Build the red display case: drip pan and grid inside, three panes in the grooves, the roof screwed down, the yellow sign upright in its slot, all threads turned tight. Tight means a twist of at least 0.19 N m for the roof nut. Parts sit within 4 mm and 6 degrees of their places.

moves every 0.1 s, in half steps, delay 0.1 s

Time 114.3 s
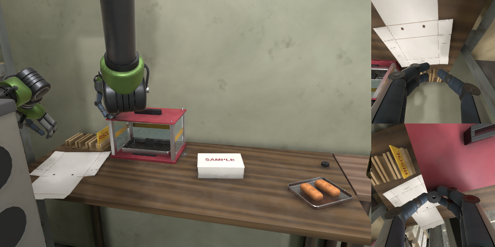C519 R420574502500600500590500456015t500483644i512516645m488515646e458534412 L369583477506589545403495523015t500517645i512485647m488485647e352540368

hold
hold
hold
hold
R504498497500512500500
R504498497500522500500
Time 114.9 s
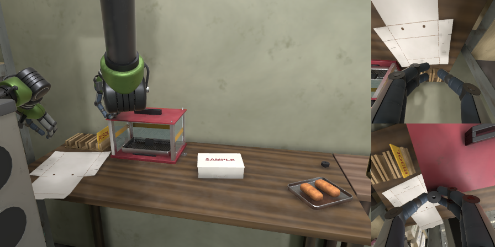C519 R420574502501600500592499461015t500483644i512516646m488515646e458533413 L369583477506589545403495523015t500517645i512485647m488485647e352540368

R504498497500520502500
hold
hold
hold
Rt500523489i500482493m500481492
R504496497t500508497i500494498m500493498
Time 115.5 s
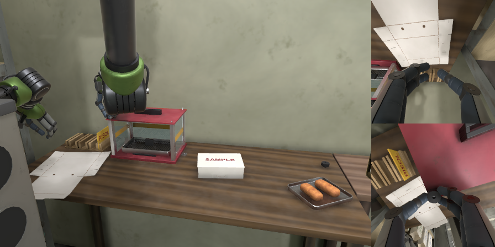C519 R420574502500600499588500453015t500483644i512516646m488515646e458534412 L369583477506589545403495523015t500517645i512485647m488485647e352540368

R504494497t500499500i500501500m500501500
R502492498t500498500i500502500m500502500
R502482498t500498500i500504500m500503500
R499466494t500498500i500504500m500503500
R497442482502500498500
R498426468505496495500t500497500i500503500m500505500
